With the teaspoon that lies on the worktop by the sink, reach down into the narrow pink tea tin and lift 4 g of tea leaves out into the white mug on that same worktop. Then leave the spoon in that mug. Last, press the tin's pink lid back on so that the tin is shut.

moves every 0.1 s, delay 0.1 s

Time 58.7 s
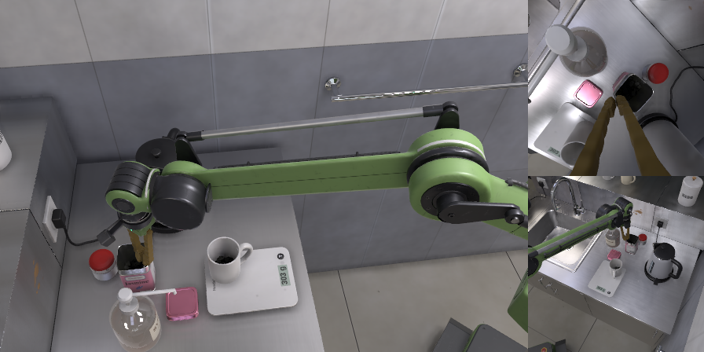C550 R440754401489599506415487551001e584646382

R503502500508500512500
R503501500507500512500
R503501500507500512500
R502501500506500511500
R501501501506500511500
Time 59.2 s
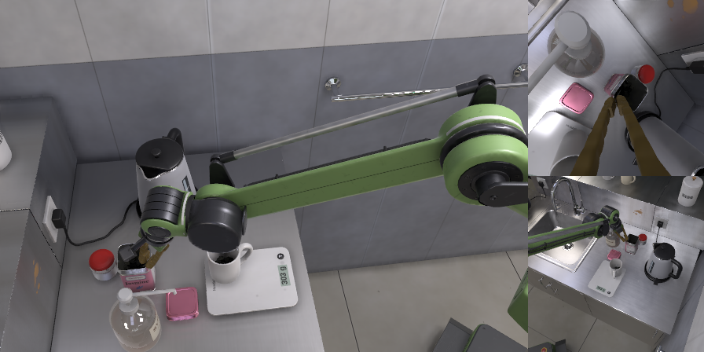C550 R441756400467592520421461547001e590633377

R502501501507500511500
R504500499508500512500
R507497497508500513500
R508496496508501513500
R510496496508501513500
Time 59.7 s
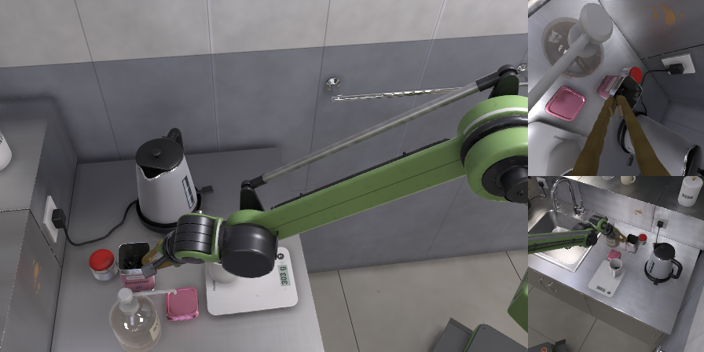C550 R443756399447578532432438540001e595626373

R511497495508500514500
R510499495509500515500
R510500496509500514500
R510497495507500511500
R512493495505500509500
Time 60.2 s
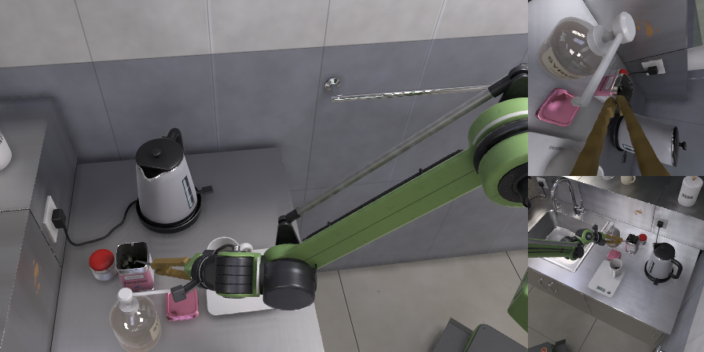C550 R448755396429556542452417528001e595625368

R513496495506501510500
R512500494508501513500
R510498494508500513500
R509492495507500511500
R507487498504500507500
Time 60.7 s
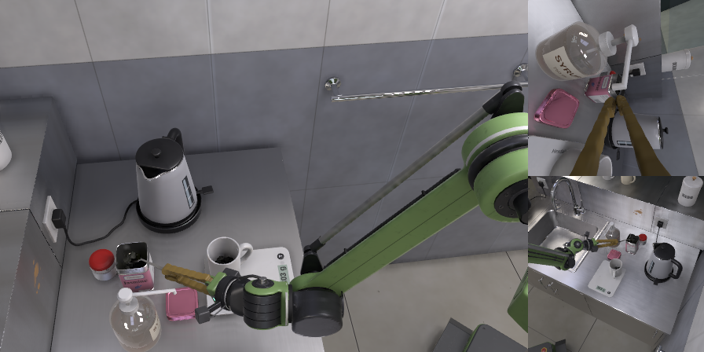C550 R454753392419533548471406517001e593629364

R505485499503500505500
R504489501
R501496501
hold
hold
